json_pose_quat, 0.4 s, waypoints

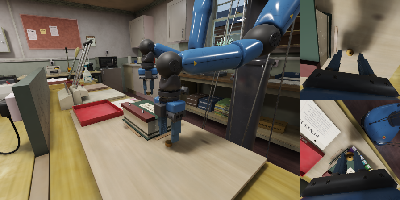R 442 -245 138, 1 0 -100, -87 50 0, 24. L 558 53 71, 0 0 -100, 0 100 0, 50. Base. Camera 829 364 321, -52 -80 -30, -83 55 -3
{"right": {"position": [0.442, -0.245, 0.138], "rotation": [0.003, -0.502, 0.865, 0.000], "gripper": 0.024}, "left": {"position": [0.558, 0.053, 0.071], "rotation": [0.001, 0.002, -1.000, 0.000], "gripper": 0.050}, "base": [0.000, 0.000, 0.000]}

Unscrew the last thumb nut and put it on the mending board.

{"right": {"position": [0.402, -0.263, 0.082], "rotation": [0.000, -0.135, 0.991, -0.001], "gripper": 0.018}, "left": {"position": [0.557, 0.053, 0.070], "rotation": [-0.001, 0.005, -1.000, 0.000]}}
